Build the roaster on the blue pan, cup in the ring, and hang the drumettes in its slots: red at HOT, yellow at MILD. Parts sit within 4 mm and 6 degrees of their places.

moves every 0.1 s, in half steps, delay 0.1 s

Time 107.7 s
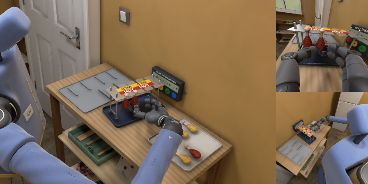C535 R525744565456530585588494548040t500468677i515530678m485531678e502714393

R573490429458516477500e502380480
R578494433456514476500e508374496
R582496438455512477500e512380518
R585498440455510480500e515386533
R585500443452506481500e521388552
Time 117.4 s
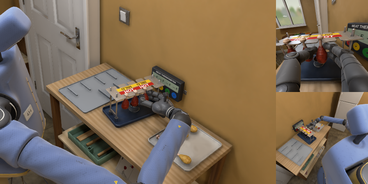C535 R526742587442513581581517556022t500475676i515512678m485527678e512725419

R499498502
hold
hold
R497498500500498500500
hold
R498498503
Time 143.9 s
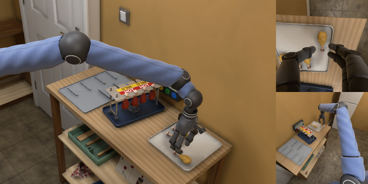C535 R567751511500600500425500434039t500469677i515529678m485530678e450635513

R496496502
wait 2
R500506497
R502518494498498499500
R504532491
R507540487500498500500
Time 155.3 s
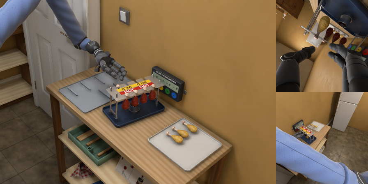C535 R491721610561517423560554559042t500467677i515532679m485531678e395611636

R528428498485474538500e518424410
R529432494487474535500e520430404
R529436494489474532500e522436400
R529440491489474532500e524444394
R531442488492474531500e523450389
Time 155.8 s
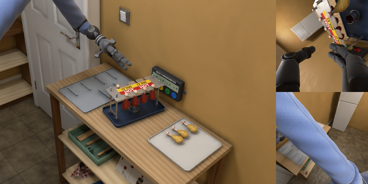C535 R499704610570531436523576561042t500467677i515532679m485531678e399589607

R533444485493476530500e523458386
R533444485493476530500e524464384
R536448481492474531500e526472381
R536452477495472531500e526478378
R539456474495472531500e527486377
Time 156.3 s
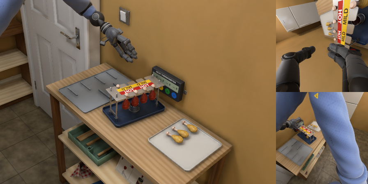C535 R509691606571548450485581557042t500467677i515532679m485531678e403579574

R541458470497470532500e527494377
R545462468497468532500e528504379
R549468459498466533500e528512379
R554476453499464536500e528518382
R556486446499460536500
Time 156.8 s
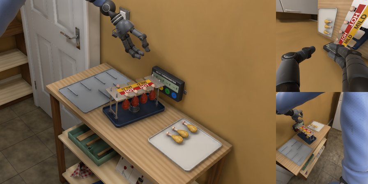C535 R521683598565569468446571545042t500467677i515532679m485531678e408578541

R558498440499456536500
R558512433500454534500
R557524430501454533500
R556538429502454531500
R554550428502454528500
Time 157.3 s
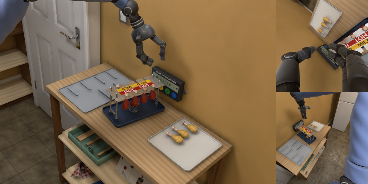C535 R537687582546588490413547515042t500467677i515532679m485531678e415587517

R549562429500452524500
R545570431499452522500
R540576435500454520500
R536580437500456517500
R533584440497456515500
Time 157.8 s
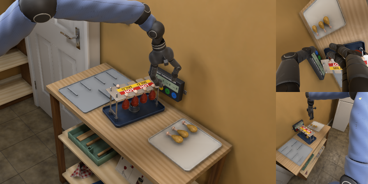C535 R549707563525597507407526475042t500467677i515532679m485531678e426600510

R529586442495454514500
R526590447495454511500
R523592450493452510500
R520592455490450510500
R515590462489450509500
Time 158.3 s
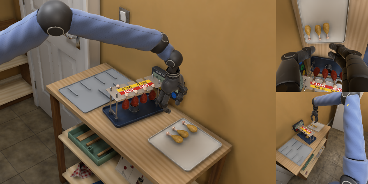C535 R557731549509599509424513436042t500467677i515532679m485531678e438613518

R511582468488452506500
R508570476488454503500
R504548484490464503500
R501530491493478503500
R498514496496488499500
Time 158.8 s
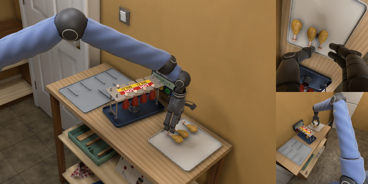C535 R560750541500600501454501411042t500467677i515532679m485531678e446621529

hold
hold
hold
hold
hold
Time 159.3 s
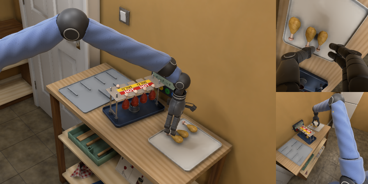C535 R560752541500600500457500409042t500467677i515532679m485531678e446621530

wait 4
R498496503
hold
hold
R501508498500502500500
R506522495500504500500
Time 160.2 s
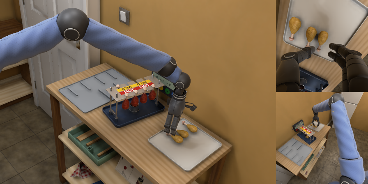C535 R560752542500600500457500410042t500467677i515532679m485531678e446622530

R509536494500506500500
R509544494500506500500
R505544496
R501538498
R501522498
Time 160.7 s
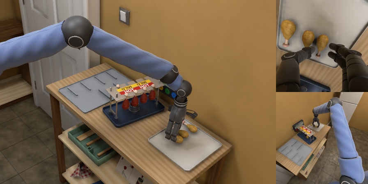C535 R562763540500600500454500411042t500467677i515532679m485531678e451630530

R502510497
hold
hold
Rt500501500i500499500
R497498500t500505499i500496499m500497499
Rm500496500
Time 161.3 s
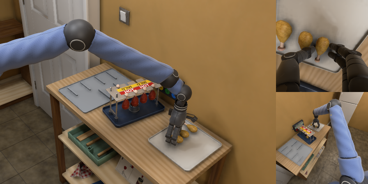C535 R563766540500600500454500411041t500468677i515531679m485531678e451631530

Rt500506500i500494500m500495500
Rt500499500i500499500m500496500
Rt500499500i500501500m500495500
Rm500495500
hold
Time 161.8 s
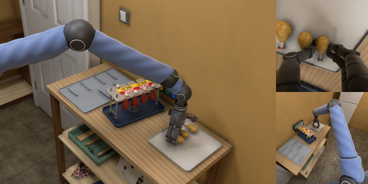C535 R563766540500600500454500411034t500471677i515528678m485525678e451631530

Rm500495500
Rm500495500
Rm500495500
Rm500495500
Rm500495500
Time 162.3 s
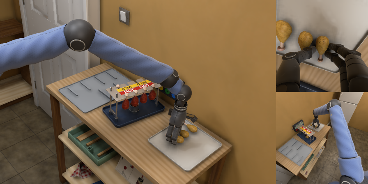C535 R563766540500600500454500411031t500471677i515529678m485518678e451631530

Rm500495500
Rm500495500
Rm500495500
Rm500495500
Rm500499500
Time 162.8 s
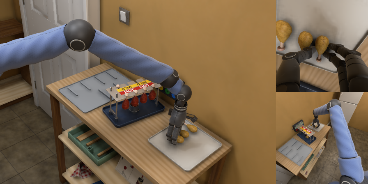C535 R563766540500600500454500411028t500470677i515529678m485512678e451631530

Rt500504499i500497499m500498499
Rt500505499
hold
Rt500504499i500497499m500497498
Rt500504499i500496500m500495498
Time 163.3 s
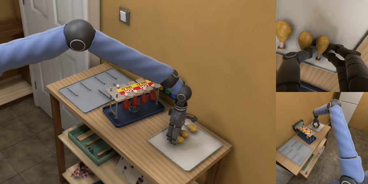C535 R563766540500600500454500411025t500472676i515528677m485511678e451631530

Rt500505499
Rt500506498i500496499
Rt500507498i500496499m500495498
R497488500i500495499m500494498
R499476502500502500500
